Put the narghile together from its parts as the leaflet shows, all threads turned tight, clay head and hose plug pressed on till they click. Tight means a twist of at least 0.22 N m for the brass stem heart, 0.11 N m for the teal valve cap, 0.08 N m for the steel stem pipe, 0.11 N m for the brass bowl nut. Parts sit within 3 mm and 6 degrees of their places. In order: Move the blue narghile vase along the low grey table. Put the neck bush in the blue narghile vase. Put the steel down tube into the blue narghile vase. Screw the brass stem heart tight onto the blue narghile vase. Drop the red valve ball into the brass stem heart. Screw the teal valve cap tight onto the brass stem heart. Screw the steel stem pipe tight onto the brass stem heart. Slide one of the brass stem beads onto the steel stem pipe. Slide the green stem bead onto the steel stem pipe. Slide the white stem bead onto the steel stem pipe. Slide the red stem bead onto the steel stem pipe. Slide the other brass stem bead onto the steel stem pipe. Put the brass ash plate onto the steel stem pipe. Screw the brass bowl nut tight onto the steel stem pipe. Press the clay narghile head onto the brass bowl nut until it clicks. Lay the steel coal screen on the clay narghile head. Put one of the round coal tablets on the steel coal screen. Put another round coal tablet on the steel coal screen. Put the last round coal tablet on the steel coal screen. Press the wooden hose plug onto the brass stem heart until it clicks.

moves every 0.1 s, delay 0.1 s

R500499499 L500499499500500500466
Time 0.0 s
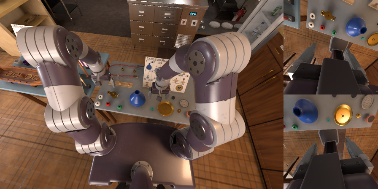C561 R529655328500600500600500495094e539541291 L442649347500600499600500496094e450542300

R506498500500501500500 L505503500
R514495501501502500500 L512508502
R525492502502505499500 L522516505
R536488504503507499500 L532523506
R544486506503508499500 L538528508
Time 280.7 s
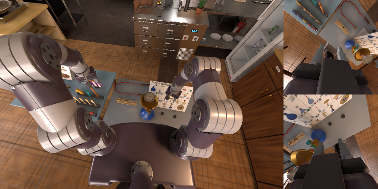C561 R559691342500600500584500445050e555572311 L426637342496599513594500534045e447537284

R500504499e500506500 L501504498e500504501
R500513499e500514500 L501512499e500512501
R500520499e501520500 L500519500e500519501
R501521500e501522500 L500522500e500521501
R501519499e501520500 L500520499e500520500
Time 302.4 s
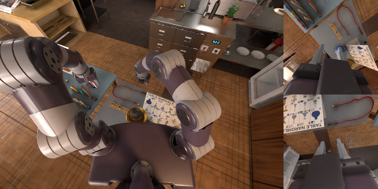C561 R507671368510597523408500540039e521567309 L426638341495599513594500534045e446538281

hold
hold
hold
hold
hold
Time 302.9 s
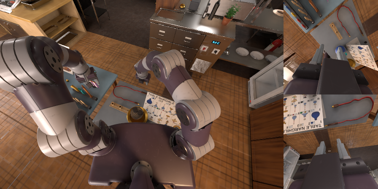C561 R508671369510597523408500540039e523567310 L426639342496599513594500534045e447538283

hold
hold
R510503501500506502510
R521509503500513505500
R532516504501520507500
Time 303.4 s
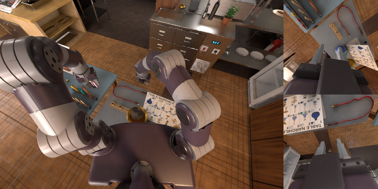C561 R510671370510597523410499543049e524567311 L426639342496599513594499534045e448538284

R540521505501526509500
R543525505500530510500
R543531505500533510500
R540534505500533510500
R538538505499534510500
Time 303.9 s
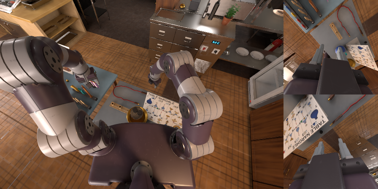C561 R531686373503598519448485584049e538577321 L426639342496599513594500534045e447538283

R534541504499535510500
R532544503498537511500
R528546503498537510500
R524548502497535509500
R520550501497535509500
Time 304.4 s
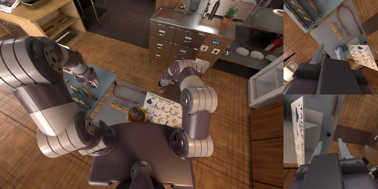C561 R548710375496599515516486598049e551598329 L426639342496599513594500534045e447538283

R517549501497534508500
R514547501497531507500
R511542500497526506500
R507530500498519505500
R504519500499512503500
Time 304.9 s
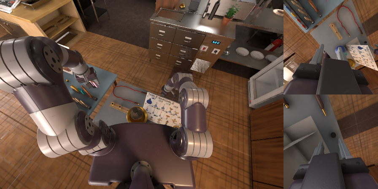C561 R556733376490599512564497577049e557619331 L426639342496599513594500534045e447538283

R501509500500506501500
hold
hold
R500499499
hold
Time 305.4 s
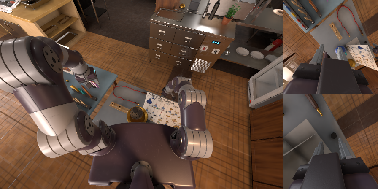C561 R557739376489599512573500568049e558625331 L426639342496599513594500534045e447538283

R500504499e500506499 L500504499e500505501
R500512499e500514500 L500512499e500514501
R500520499e500522500 L500520499e500520501
R500524500e500526500 L500524499e499523503
R500525499e500527499 L500525499e499523503
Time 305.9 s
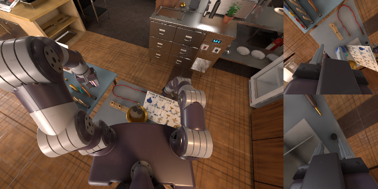C561 R557740376489599512573500569049e558626330 L426639342496599513594500534045e447539284

R500523499e500525500 L501523498e500523502
R500517499e500518501 L501517498e501521499
R500509499e500511501 L500509499e501516497
hold
hold
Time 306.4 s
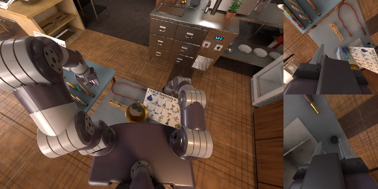C561 R557739376489599512573500569049e558625330 L426638342496599513594500534045e447538283

hold
hold
R501501500
R503505502
R506511505
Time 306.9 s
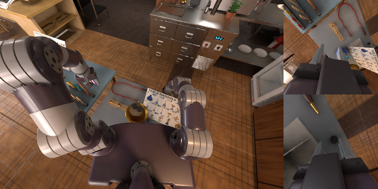C561 R557740377489599512573500569049e558626330 L426638342496599513594500534045e447538283

R505517504
R503519503
R502517501
R501514499501500500460
R500508498501500500460
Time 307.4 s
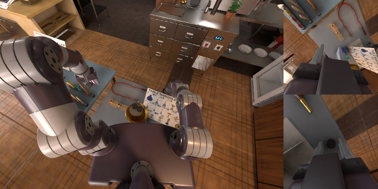C561 R559749378489599512573500569038e559639328 L426638342496599513594500534045e447538283

R500501499501500500462
R500500499
R500498499
R500489499
R499477499500498500500
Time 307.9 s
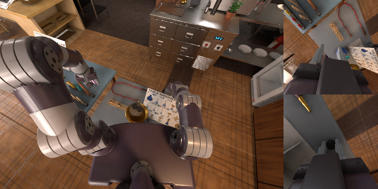C561 R559749378489599512573500569029e559639328 L426638342496599513594500534045e447538283

R499463499499492499500
R498453497499485498500
R497447495499478497500
R496445494498474497500
R496444494498472497500
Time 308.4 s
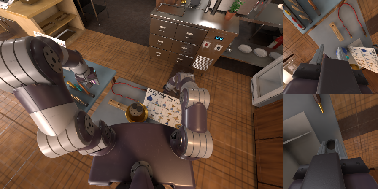C561 R558727377490599510552497585029e558617331 L426638342496599513594500534045e447538283

R496445495498472497500
R495444494498471498500
R495445493497470498500
R493445491497468499500
R490445488497465499500
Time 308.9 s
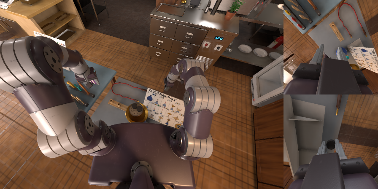C561 R555694374491600501494498600029e555586327 L426638342496599513594500534045e447538283

R486448484497464500500
R481452479497464500500
R474464471497467501500
R468476465497469501500
R463489461497469502500
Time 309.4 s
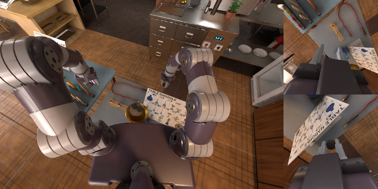C561 R545674363493600493441501580029e550570319 L426638342496599513594500534045e447538283

R462500461497470503500
R465510463497472503500
R470516468497475503500
R478516476498481503500
R487513484499488502500
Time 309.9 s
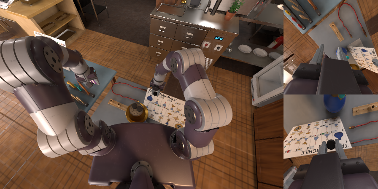C561 R526678344495599485408501539029e537567312 L426638342496599513594500534045e448538284

R494508491500494502500
R498503496500497501500
hold
R501498499500500500500
R501499499 B500500499
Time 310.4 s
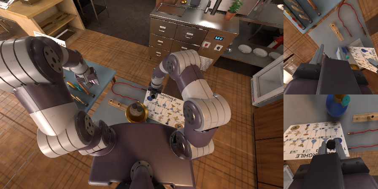C561 R524681342494599484406500533029e536568312 L426638342496599513594500534045e447538283

B497504489
B492510472
B487515456
B484519446
B484520444
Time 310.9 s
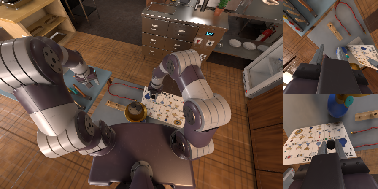C561 R524681341494599484406500533029e535567313 L426638341496599513594500534045e447538282

B485518449
B489513462
B494507479
hold
hold
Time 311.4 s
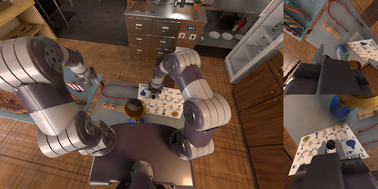C561 R525680342495599485406500533029e537568313 L427638342496599513594499534045e448538284

hold
hold
hold
R500489498
R500478499
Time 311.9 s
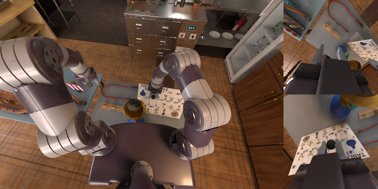C561 R524680342494599484406500533029e536568312 L426638342496599513594500534045e448538283

R499465498
R497456495
R492450491
R486450485499501500500
R478455479
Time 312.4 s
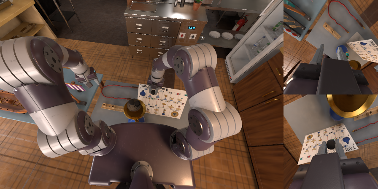C561 R521659339494599486406499533029e537555302 L426638342496599513594500534045e447538283

R473461474
R468469469e492480475 Le500501500
R463476465
R461484463499501500500
R461490463
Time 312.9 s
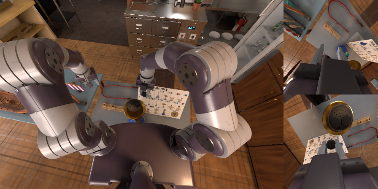C561 R504642324495599486406500534029e534544287 L426639342496599513594500534045e448539284

R464495465e489494487 Le500501499
R469498469
R477499476
R485500485
R493500492
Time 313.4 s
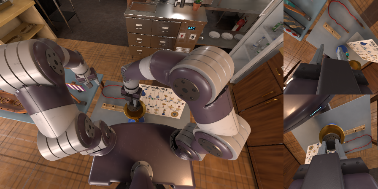C561 R488641310495599485406500535029e529542280 L426639342496599513594500534045e448540284

hold
hold
R501499499
R501500499
R503507499
R506515499
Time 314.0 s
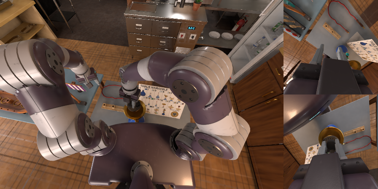C561 R487641308494599485406500535029e528542280 L426639342496599513594500534045e448540283

R506518500
R504517500
R502514499
R501510499
R501505499
